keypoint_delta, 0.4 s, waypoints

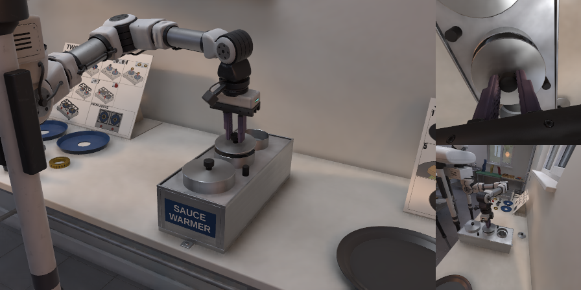R 52 401 965, 6 99 14, -88 -1 48, 22. Base. Camera 1445, 1 41 91, 100 -2 0

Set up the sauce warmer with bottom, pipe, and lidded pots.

R497507496482501508521502486 B500500500
